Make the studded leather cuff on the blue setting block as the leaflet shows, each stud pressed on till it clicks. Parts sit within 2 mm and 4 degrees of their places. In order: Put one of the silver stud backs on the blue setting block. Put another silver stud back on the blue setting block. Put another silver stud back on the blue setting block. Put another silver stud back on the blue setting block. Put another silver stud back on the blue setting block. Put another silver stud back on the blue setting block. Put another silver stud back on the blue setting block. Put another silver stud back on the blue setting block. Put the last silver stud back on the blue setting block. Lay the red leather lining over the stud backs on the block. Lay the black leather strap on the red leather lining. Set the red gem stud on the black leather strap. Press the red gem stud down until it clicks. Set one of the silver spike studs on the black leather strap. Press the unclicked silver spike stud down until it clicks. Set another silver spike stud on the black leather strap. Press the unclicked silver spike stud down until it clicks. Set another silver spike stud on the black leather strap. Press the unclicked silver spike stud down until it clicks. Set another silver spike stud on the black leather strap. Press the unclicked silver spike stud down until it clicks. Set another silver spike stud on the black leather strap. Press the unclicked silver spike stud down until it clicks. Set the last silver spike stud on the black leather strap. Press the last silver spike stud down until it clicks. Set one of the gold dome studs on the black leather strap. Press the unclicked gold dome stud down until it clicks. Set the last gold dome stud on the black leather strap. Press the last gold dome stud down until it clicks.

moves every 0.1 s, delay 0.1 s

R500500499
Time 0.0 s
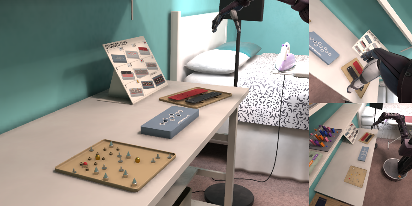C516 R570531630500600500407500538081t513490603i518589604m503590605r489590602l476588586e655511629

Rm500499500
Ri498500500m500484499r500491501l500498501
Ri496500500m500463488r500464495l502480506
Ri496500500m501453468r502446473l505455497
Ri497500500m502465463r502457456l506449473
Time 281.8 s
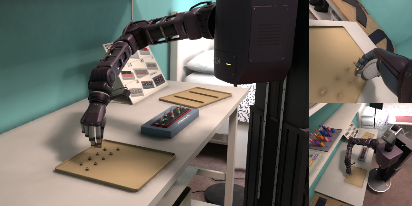C516 R457601512500600500481500402008t513529604i520549605m505549606r492535551l482534546e484531591

R530485537501489499500t499506498i499497499m500496498l500500499
R533494540500488499500t499507498m500495498r500501498
R534498542500487500500l500500499
R534500542500487500500
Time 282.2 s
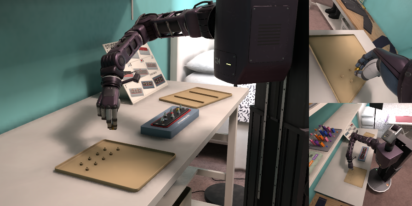C516 R470593528500600500497500400007t512529604i519549605m505549606r492535549l482534545e500524607

R533501542500487499500
R533501541500487499500
R533500542501487499500
R533500542501487499500
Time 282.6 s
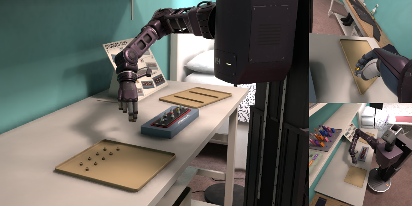C516 R484593546499600500516500401007t512529604i519548605m505549606r492536549l482534545e515519616

R534500543501487499500
R534500543500487499500e540489512
R533501542500487500500e540491509
R531503540500488500500e536492506
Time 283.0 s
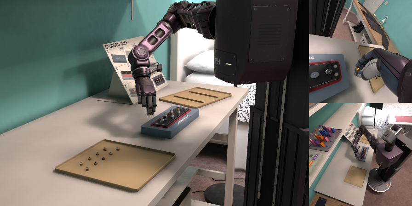C516 R496593561500600500531500405007t512529604i519548605m505549606r492536549l482534545e528515619

R528507536501489499500
R522511528501492499500
R512512516501495499500
R505510507t500506498i500498499m500497498l501500499
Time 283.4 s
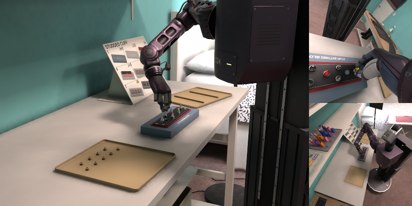C516 R508596576500600500545500411007t512529604i519548605m505549606r492536549l482534545e540512621

Rt500505499m500497499l501500500
Rr500500501
Rl500500501
Ri500499500
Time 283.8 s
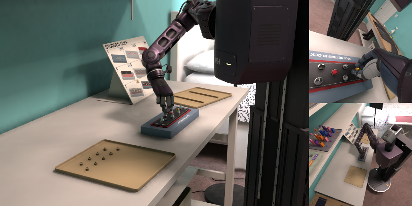C516 R509598578500600500547500412008t512528604i520548605m505549606r492535549l482534544e539512621

hold
hold
R499500498
hold
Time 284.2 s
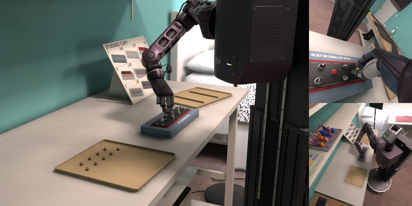C516 R509598578500600500547500412008t512528604i520549605m505549606r492535550l482534545e539512621

R499500498
hold
hold
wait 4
R500504499
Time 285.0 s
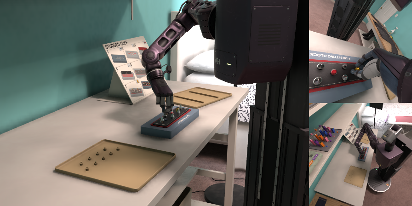C516 R509598578500600500547500412008t512528604i520549605m505549606r492535550l482534545e539512621

R501509500
R500510500
R500508499500500501500
R500507499
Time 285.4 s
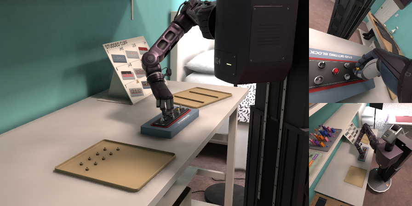C516 R509602578500600500547500412008t512528604i520549605m505549606r492535550l482534545e536513621

R500506499
hold
hold
hold
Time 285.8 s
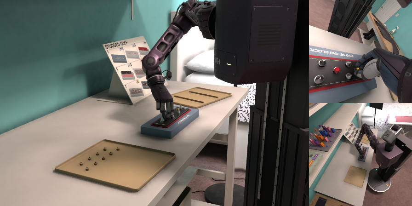C516 R509604578500600500547500412008t512528604i520549605m505549606r492535550l482534545e535513621

Rt500502499m500498499
R500500499t500499500i500499500m500499500
Rt500498500i500502500m500502500
Rt500496500i500505500m500505500
Rt500496500i500506500m500505500
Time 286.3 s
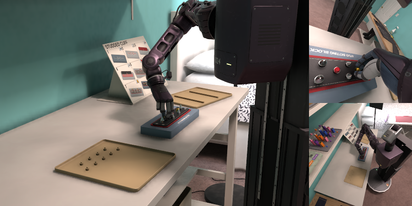C516 R509604578500600500547500412011t512526605i520549605m505550606r492535550l482534545e535513621

Rt500497500i500504500m500505500r500500501l500500501
Ri500502500l500499502
Rm500501499r500500502l500499503
R500498499l500499503
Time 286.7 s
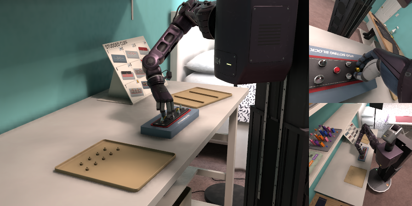C516 R509604578500600500547500412019t512523604i520554605m505556606r492535551l482534546e535513621

R500495498r500500502l501499502
R501493497500500499500l500500501
R501493497r500500502l500500501
R500494498l500500501
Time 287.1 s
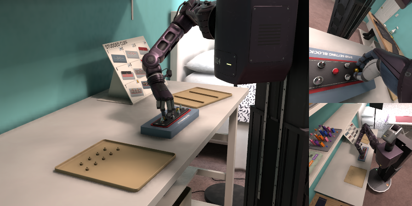C516 R509602577500600500547500412019t512523605i520555605m505555605r492535553l482533549e536513621

hold
Rr500499501
hold
Rt500505500i500496500m500495500r500499501
Rr500499501
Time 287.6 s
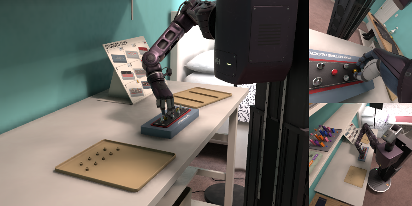C516 R509601577500600500547500412019t512523605i520554605m505555605r492535555l482533550e537513621

Rt500505500i500496500m500495500
Rt500505500i500496500m500495500
Rt500505500i500496500m500495500
Rt500505500i500495500m500495500
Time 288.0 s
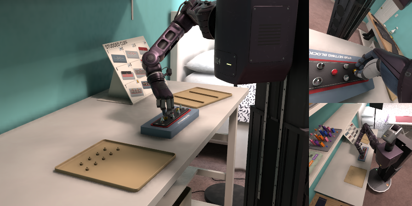C516 R509601577500600500547500412005t512530605i520548605m505547605r492534555l482533550e537513621

Rt500505500i500495500m500495500
Rt500505500i500495500m500496500
R500501499t500503499i500499499m500498499
R500504499t501508497i499496499m499496498r500500499l500500499
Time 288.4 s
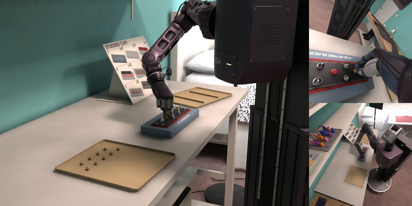C516 R509601577500600500547500412000t512535605i520544605m505543606r492534555l482533550e537513621

R500506499t501513495i498494498m499493497r500500497l501500498
R500507499t501505499i499497500m500497499
R500508499t501508498i499497499m500496499l501500498
Rr500500498l500500498
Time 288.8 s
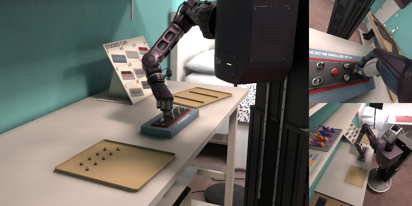C516 R509602577500600500547500412000t513535605i519542605m505542605r492534553l483533548e536513621

hold
Rr500501498l500501499
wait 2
R500502500t501506498i500499499m500498499r500500501l500500501
R500495500t500500499i500503500m500503500r500499502l500499502
R500481499t500488499i502512500m500513500r500498503l500499503
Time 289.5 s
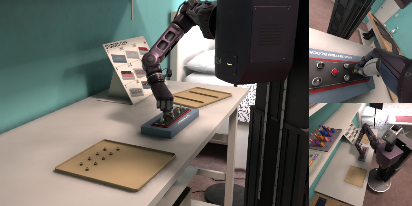C516 R509602577500600500547500412000t513536605i520543605m505543605r492534551l482534546e537513621

R501467498t500494500i500505500m500506500l500499503
R501460498t500484500i500515500m500515500r500500502e526491501
R500461499t500494500i499506500m500505500l500500501
R499462499t500484500i500516500m500515500
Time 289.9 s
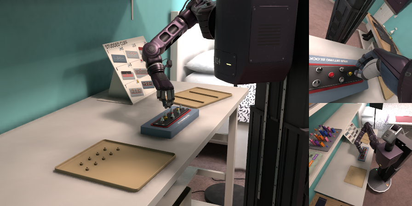C516 R509588577500600500547500412018t513524604i520555605m505555605r492533554l482532550e546509621

R499465499t500496500i500504500m500504500r500501501
R500472499t500486500i500514500m500514500e509489498
R500482499t500487500i500513500m500513500e504489498
R499491499e501493499
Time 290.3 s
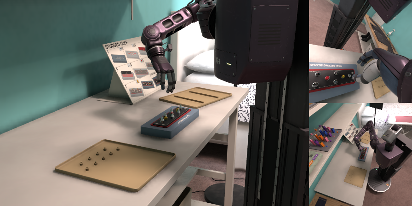C516 R509576577500600500547500412036t512515605i520564605m505564605r492534555l482532550e550506620

R499497499i500505500
hold
hold
hold
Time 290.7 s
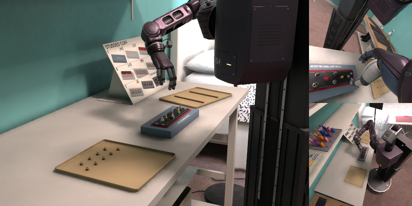C516 R509574577500600500547500412059t512504605i520576606m505576605r492534555l482532550e551504620

hold
hold
hold
hold
